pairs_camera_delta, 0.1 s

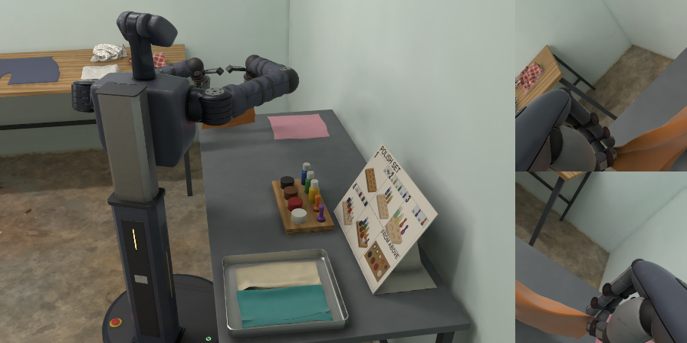R -39 -343 2370, 1 81 58, -12 -58 81, 0, tips 15 31 124, 24 44 124, 6 44 124, -10 43 56, -22 42 51. L -231 -333 2380, 1 81 58, -10 58 -81, 0, tips 16 -30 123, 21 -43 123, 5 -40 122, -10 -43 56, -22 -42 51. Base. Camera 1070, -1 -86 -50

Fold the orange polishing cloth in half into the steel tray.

R: position x=-19 y=-6 z=-17 rotation rx=+0.0 ry=+2.6 rz=+1.5 thumb thumb_x=+1 thumb_y=+19 thumb_z=-7 index index_x=-3 index_y=-6 index_z=-3 middle middle_x=-1 middle_y=-7 middle_z=-4 ring ring_x=+0 ring_y=+0 ring_z=+0 little little_x=+0 little_y=+0 little_z=+0 | L: position x=-15 y=-12 z=-8 rotation rx=+0.0 ry=+2.2 rz=+1.3 grip=+1 thumb thumb_x=+1 thumb_y=-10 thumb_z=-3 index index_x=-1 index_y=+5 index_z=-2 middle middle_x=+0 middle_y=+2 middle_z=-1 ring ring_x=+0 ring_y=+0 ring_z=+0 little little_x=+1 little_y=+0 little_z=+0 | base forward=+0 left=+0 turn_left=+0.0
